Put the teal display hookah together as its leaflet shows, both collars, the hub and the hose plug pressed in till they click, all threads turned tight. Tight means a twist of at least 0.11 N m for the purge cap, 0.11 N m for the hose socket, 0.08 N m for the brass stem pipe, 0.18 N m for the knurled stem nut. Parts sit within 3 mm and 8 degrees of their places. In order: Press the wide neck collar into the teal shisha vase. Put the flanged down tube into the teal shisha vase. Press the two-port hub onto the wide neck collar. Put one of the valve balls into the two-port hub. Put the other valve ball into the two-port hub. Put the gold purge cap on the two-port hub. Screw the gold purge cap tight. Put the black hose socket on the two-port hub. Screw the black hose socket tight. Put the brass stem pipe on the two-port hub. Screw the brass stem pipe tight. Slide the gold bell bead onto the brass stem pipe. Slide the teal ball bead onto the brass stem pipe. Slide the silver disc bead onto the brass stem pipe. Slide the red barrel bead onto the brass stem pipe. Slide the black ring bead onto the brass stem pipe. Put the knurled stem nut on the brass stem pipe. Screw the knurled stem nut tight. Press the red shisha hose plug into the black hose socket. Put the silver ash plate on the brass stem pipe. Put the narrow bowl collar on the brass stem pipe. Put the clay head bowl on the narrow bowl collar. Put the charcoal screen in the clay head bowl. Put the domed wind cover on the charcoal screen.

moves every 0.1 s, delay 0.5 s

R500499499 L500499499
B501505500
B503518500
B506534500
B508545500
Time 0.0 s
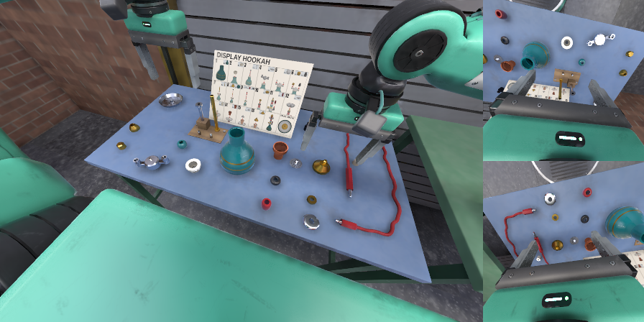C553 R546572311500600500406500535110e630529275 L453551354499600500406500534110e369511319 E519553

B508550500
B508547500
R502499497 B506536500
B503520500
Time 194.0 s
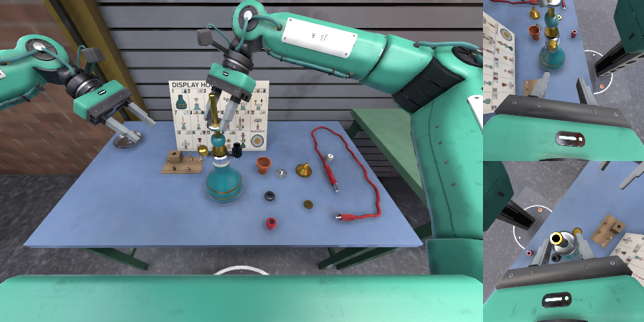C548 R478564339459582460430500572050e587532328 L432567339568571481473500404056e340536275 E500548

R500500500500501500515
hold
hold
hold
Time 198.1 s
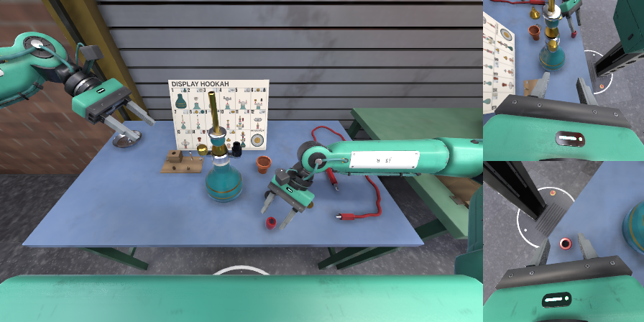C548 R517618299458581460430500572057e630559303 L431566339568571481473500404056e340536275 E500548

hold
R500500500
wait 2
R500499499
R500506499
R500518500
R500525500
R501525500501500499500
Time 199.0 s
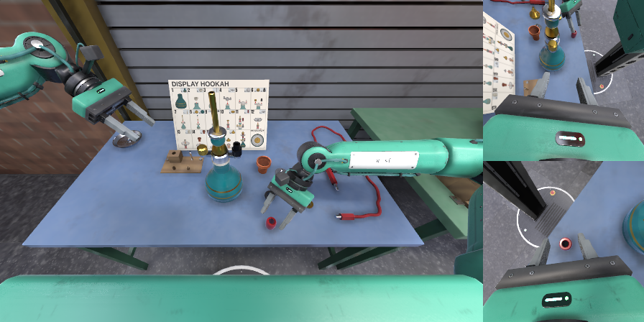C548 R517618300458581460431500572057e630559303 L431566339568571480473500404056e340536275 E500548

R501519500e498506502
Re497501502
hold
hold
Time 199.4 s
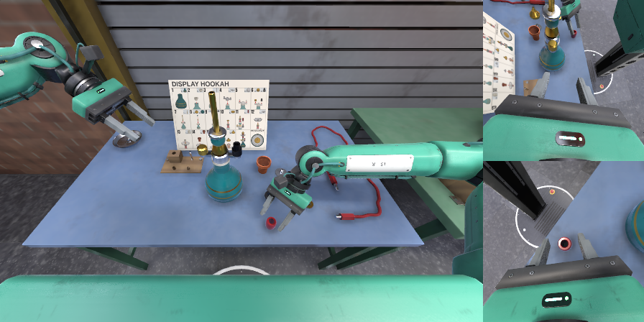C548 R517625300458581460430500572057e629563304 L431566339568571481473500404056e340536275 E500548

R500499499500500500460
R500499499500500500460
R500499499500500500460
R501500500500500500467
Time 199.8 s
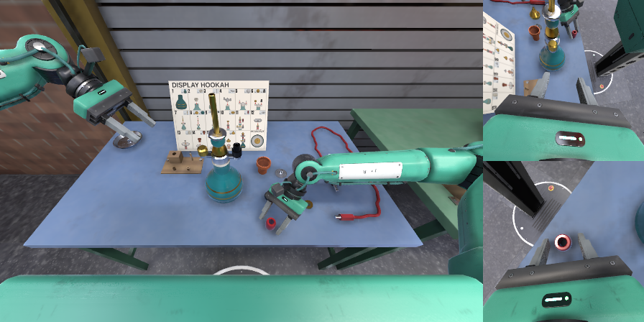C548 R517631300459582460430500572057e628565304 L431567339568571481473500404056e340536275 E500548

hold
hold
R500493499
R500480500
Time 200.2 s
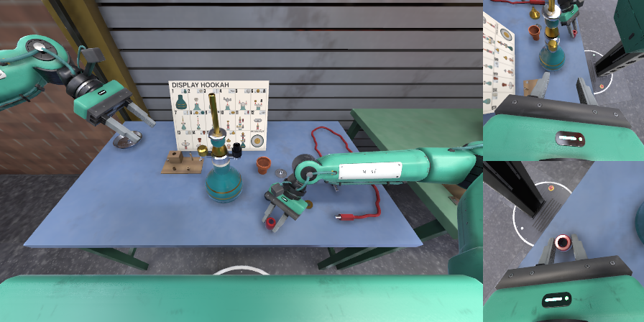C548 R517631300459582460430500572032e628565305 L431567339568571481473500404056e340536275 E500548

R497467503
R492457508
R489452512e492477510
R488450514e490475510 Le501499502
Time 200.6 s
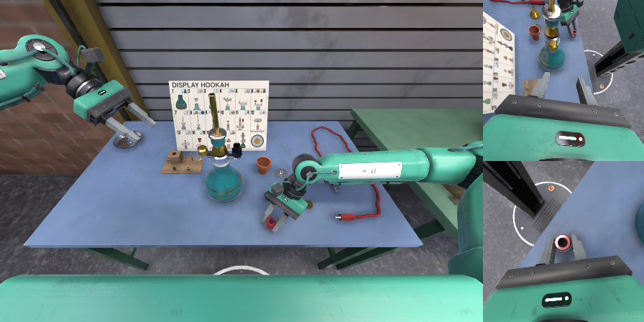C548 R517630300459582460430500572032e628565304 L431567339568571481473500404056e340536275 E500548

R488450514500500501500e490476509
R488450514e488477509
R488450515e485477510
R487450514e485477510
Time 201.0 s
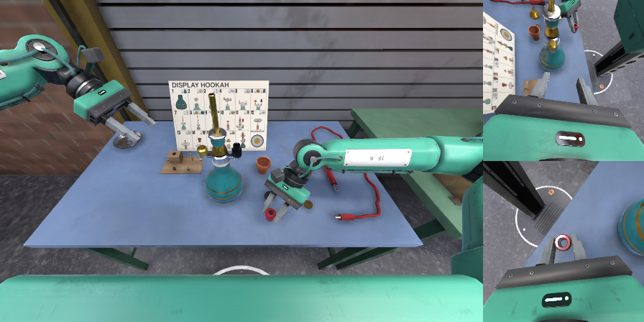C548 R514613304459582460431500572032e627557307 L431567339568571480473500404056e340536275 E500548

R488451514
R488451514
R488451514
R488451514e481477508
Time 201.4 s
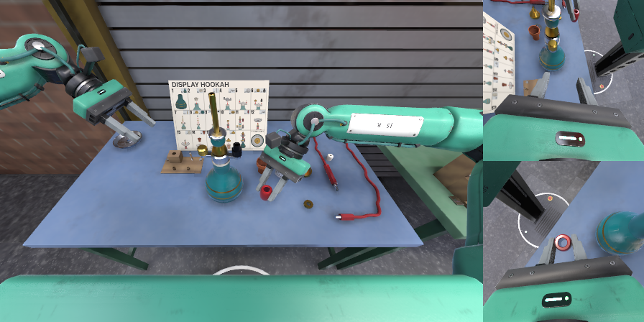C548 R509592310459582460431500572032e622546311 L431567339568571481473500404056e340536275 E500548

R487451515e480475507
R486452516e477477508
R486453517e476479508
R485454519e473479508
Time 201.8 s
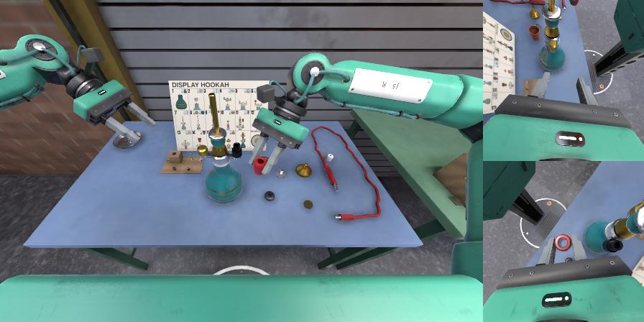C548 R504571317459582460431500572032e615537314 L431567339568571480473500404056e340536275 E500548

R482457522e469480509
R479463525e466483510
R480472524e467487510
R483485520e474493508
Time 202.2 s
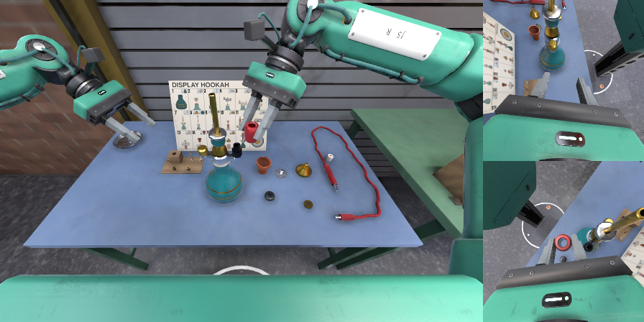C548 R498551325459582460431500572032e606527317 L432567339568571480473500404056e340536275 E500548

R490494513
hold
hold
hold
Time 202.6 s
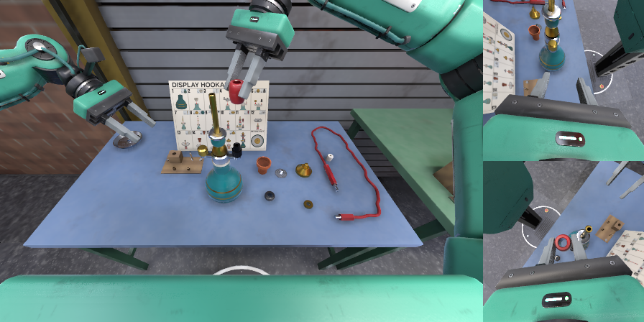C548 R490535335459582460431500572032e593519321 L432567339568571481473500404056e340536275 E500548

hold
hold
R490500499
R481501499
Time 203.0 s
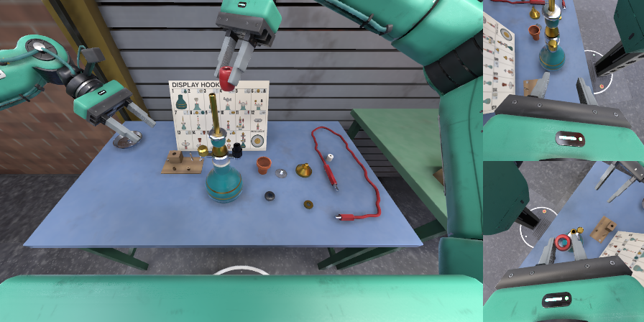C548 R487534339459582461431500572032e589518322 L432567339568571480473500404056e340536275 E500548

R479502499
R483502499
R491504499
R498507499
R502511499
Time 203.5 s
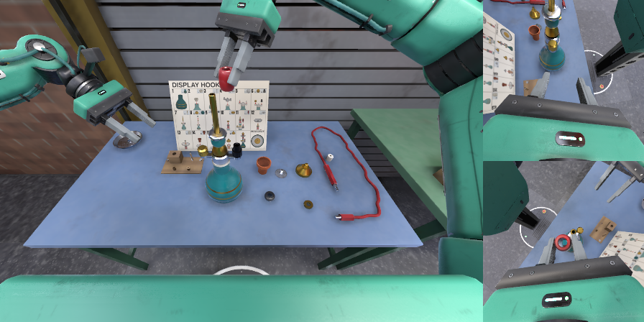C548 R484534339459582461431500572032e585518324 L431567339568571481473500404056e340536275 E500548

R502514499
R501522499e504510503
R501528499e505513503
R501532499e505516504
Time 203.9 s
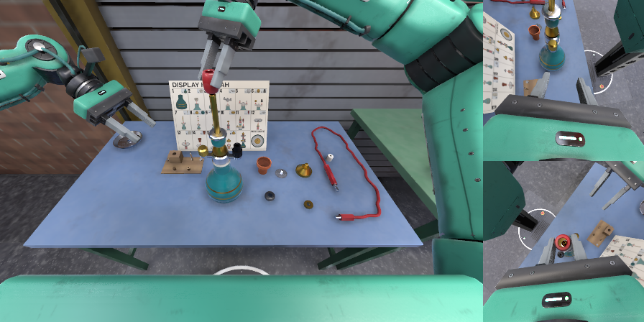C548 R478536339459582461431500572032e582519325 L432567339568571481473500404056e340536275 E500548

R501533499e503517505
R501531499e504516504
R501528500e502515504
R501520500e501511503
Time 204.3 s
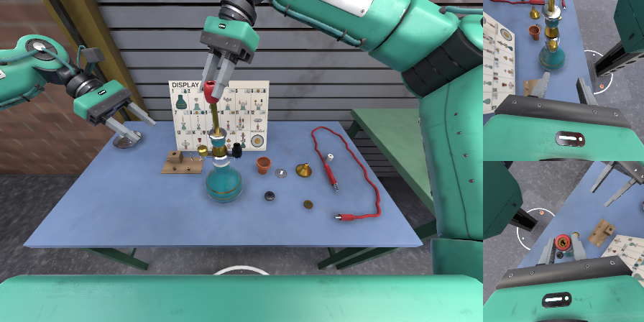C548 R478545339459582461431500572032e584523326 L432567339568571481473500404056e340536275 E500548

R501512499e501507502
Re500503501
R501501499
hold
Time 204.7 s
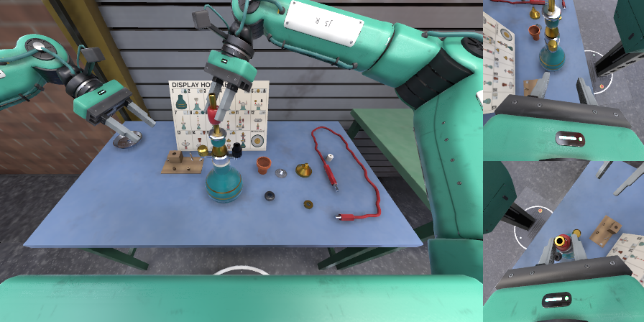C548 R478558339459582460431500572032e586529328 L432567339568571481473500404056e340536275 E500548

hold
R501500500500500500516
hold
hold
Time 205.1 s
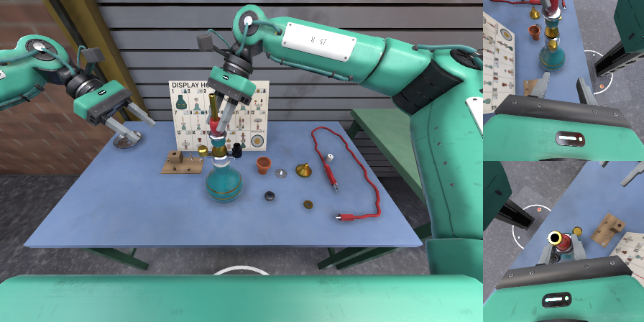C548 R478563339459582460431500572032e587531328 L432567339568571481473500404056e340536275 E500548

hold
R504493501
R509482506
R519476508500501500515
R531479506
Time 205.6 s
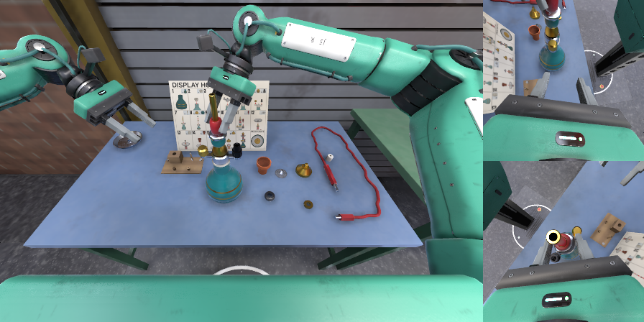C548 R478563339459582460431500572048e587531328 L432567339568571480473500404056e340536275 E500548

R542488499500502501500e534498486
R549499491500503501500
R550511487500504500500
R546523486500504499500
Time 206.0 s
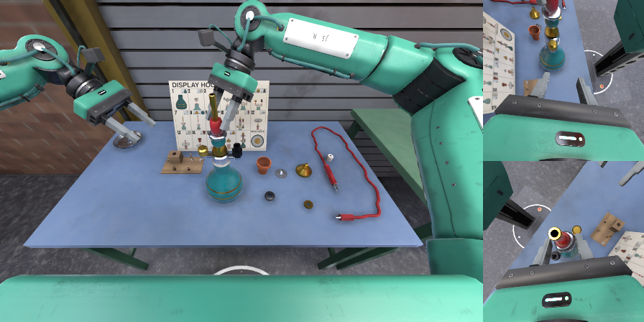C548 R481559341459582460431500572048e589529327 L432567339568571480473500404056e340536275 E500548

R538535487500504499500
R530544487500505500500e534523481
R522549489500505500500e527523484
R516550491500505500500e519522488
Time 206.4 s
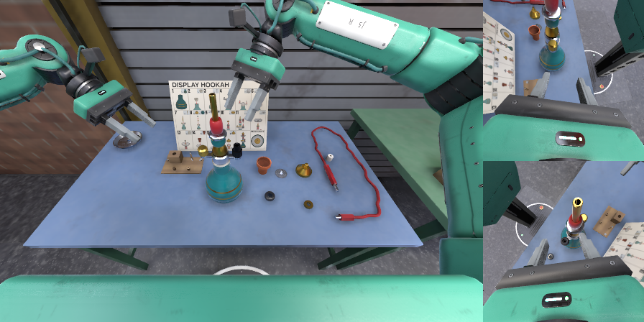C548 R498556340457582462434500575063e606531319 L432567339568571481473500404056e340536275 E500548

R511553492499505500500e516523490
R509554492500505500500
R507554492500504500500
R506553493500504500500
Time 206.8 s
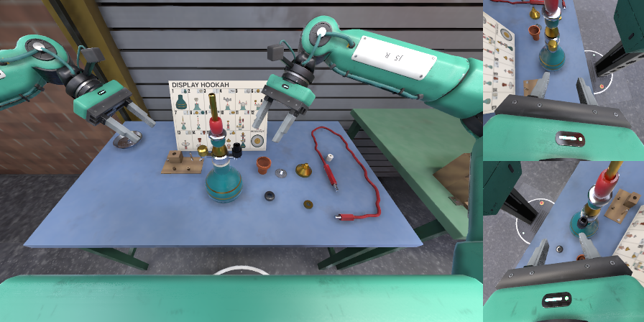C548 R513572334454582465439500579063e621540310 L431567339568571481473500404056e340536275 E500548

R505553493500504500500e507522495
R506554493500504499500e504519496
R505546494501504499500
R503534495501503500500
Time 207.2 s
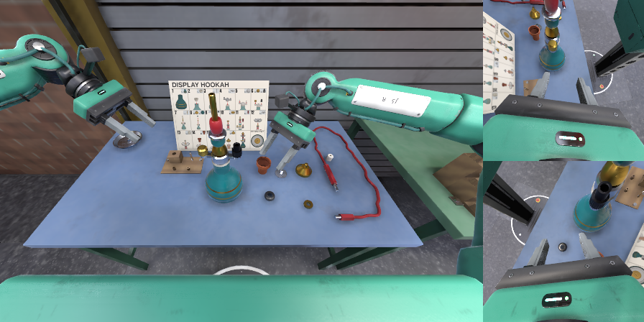C548 R517594331452582468445500583063e627550306 L431567339568571481473500404056e340536275 E500548

R502520497
R502508498
R501501499
hold
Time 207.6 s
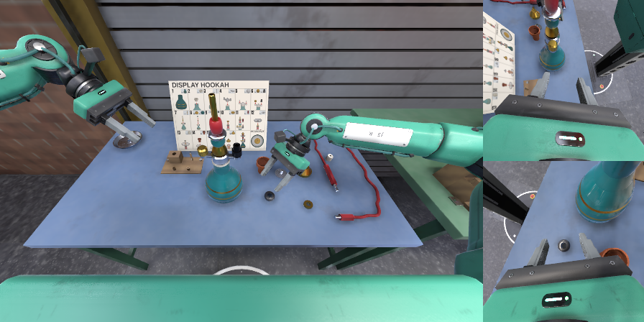C548 R519617328451582470450501586063e629559304 L431567339568571481473500404056e340536275 E500548

hold
R500508499
R501517499
R501520499
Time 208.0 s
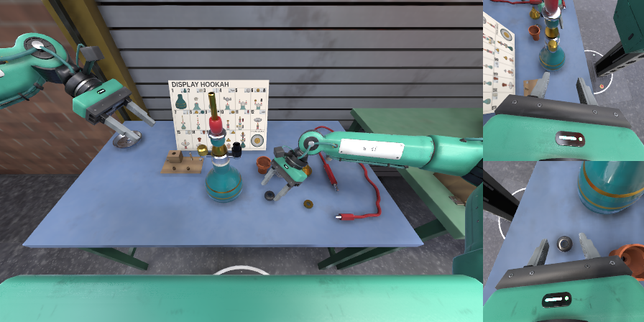C548 R520625327450582472451500587063e630561303 L431566339568571481473500404056e340536275 E500548

R501516499500501500500
R500509499
hold
hold
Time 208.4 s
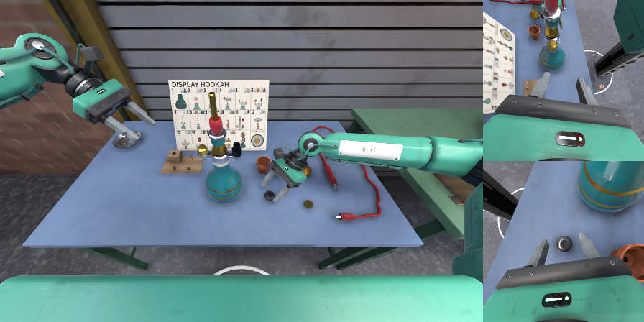C548 R520628327450582472451500587063e629563303 L431566339568571481473500404056e340536275 E500548

R501499499500500500460
R501499499500500500460
R500499499500500500460
R500500499500500500490
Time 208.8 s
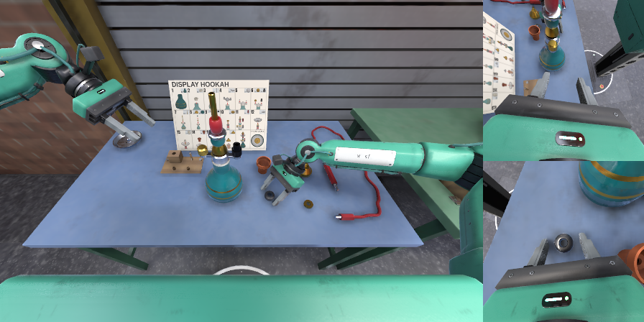C548 R520633327450582472452500588063e629565304 L431566339568571481473500404056e340536275 E500548

R500497499500500500490
R500486500500500500490
R499472500e500486501
R494459501e498479504
R488451502
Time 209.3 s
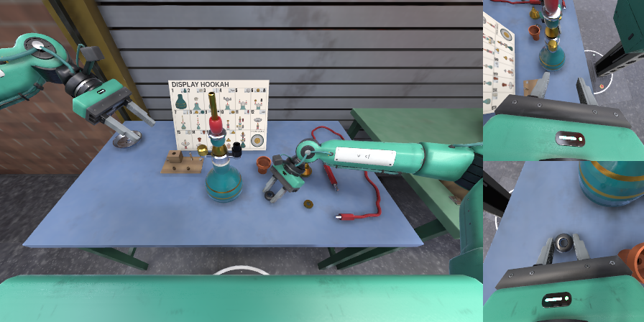C548 R520633327450582472452500588038e629565304 L431566339568571481473500404056e340536275 E500548

R485447502500499500500
R485446503
R486447503e490475509
R486447503
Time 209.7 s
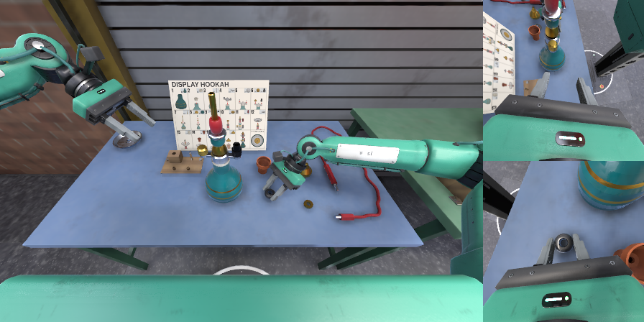C548 R520626327450582472452500588038e629560304 L431567339568571480473500404056e340536275 E500548

R486446502
R485447502
R485447503e484475509
R486447503e483474508
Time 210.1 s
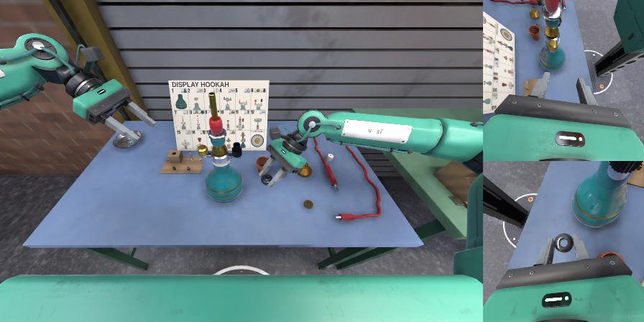C548 R514603329450582472452500588038e625550308 L431567339568571480473500404056e340536275 E500548

R486447503e483475507
R486447502e481476507
R486447502e479475507
R486448503e479475506
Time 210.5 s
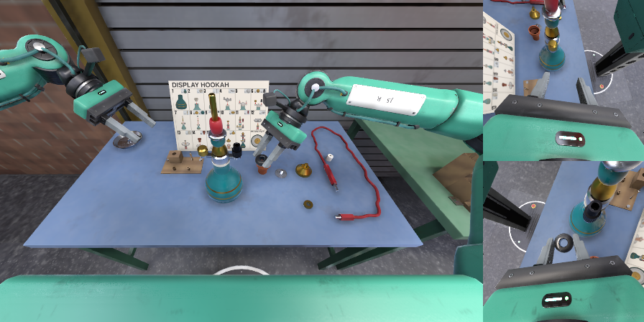C548 R507581331450582472452500588038e619540312 L431567339568571480473500404056e340536275 E500548

R485448503e477476506
R483449503e475476505
R479451505e470475506
R474457506e466477507
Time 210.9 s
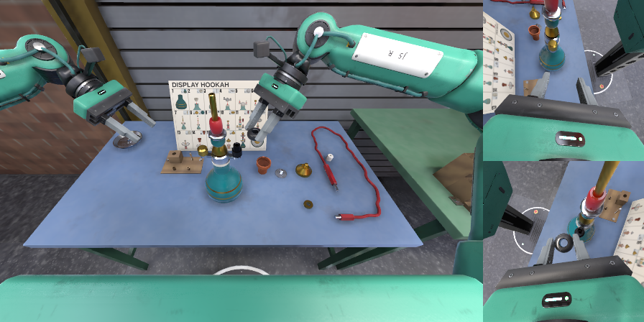C548 R501559333450582472452500588038e612529314 L431567339568571480473500404056e340536275 E500548

R468481508e465487511
R465506509e468499513
R474519507e478506512
R486519504500500501500e490509508
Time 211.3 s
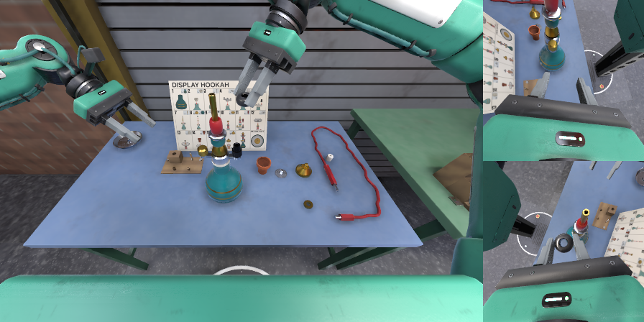C548 R494537335450582472452500588038e601517316 L431567339568571480473500404056e340536275 E500548

R496511500
hold
hold
hold
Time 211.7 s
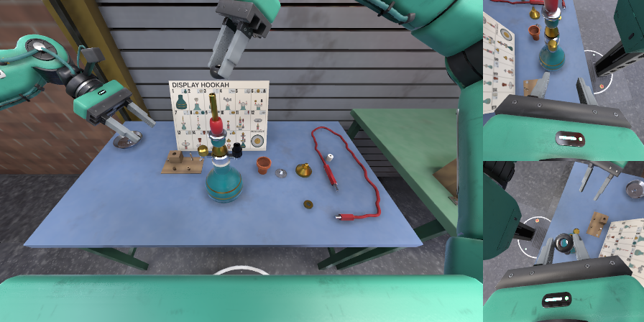C548 R480532339450582472452501588038e589515321 L432567339568571480473500404056e340536275 E500548

R501505499
R501510499
R502511499
R502511499
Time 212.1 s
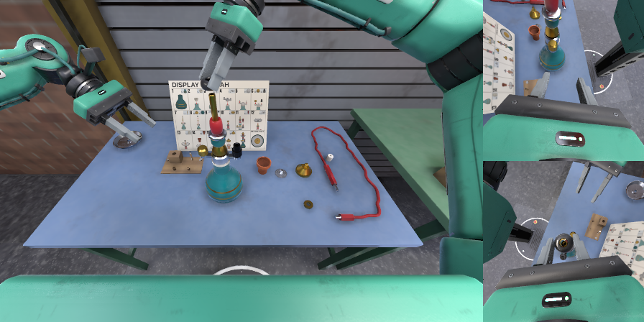C548 R478536340450582472452500588038e588516322 L432567339568571481473500404056e340536275 E500548

R501517499
R501524499
R501528499
R501528500
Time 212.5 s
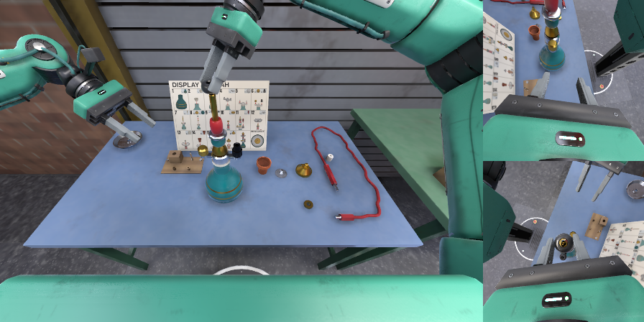C548 R478539340450582472452500588038e589518322 L432567339568571481473500404056e340536275 E500548

R501520500e502508502
R501512500
R501504499
R501501499
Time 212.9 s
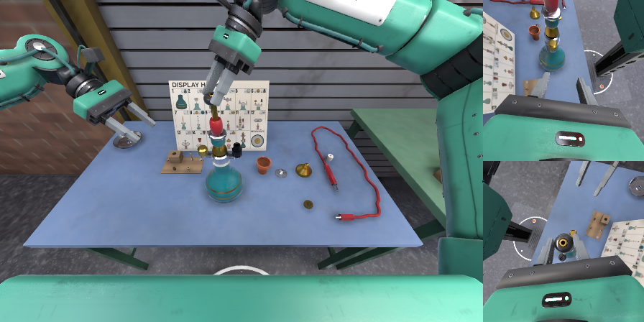C548 R478547340450582472452500588038e591523324 L432567339568571481473500404056e340536275 E500548

hold
hold
R501500500501500500515 L511503500500498497522
L522508501499496493500
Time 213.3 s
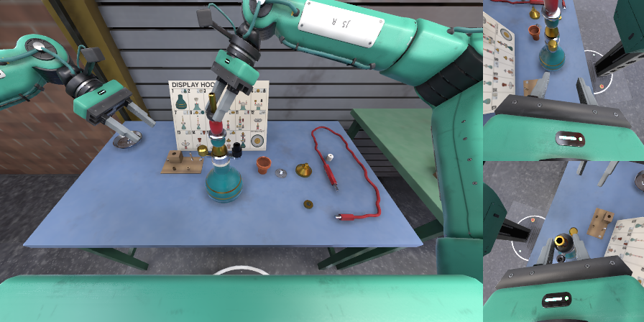C548 R478555340450582472452501587038e592525324 L432567339568571481473500404056e340536275 E500548

R501500499500500500500 L533514502498493490500
R502497499 L540517502497491488500
R507488502 L543518503498491487500e504507513
R514480505 L543518503499491486500e506506515
R523479505501496499500 L542518502499492488500e507510518
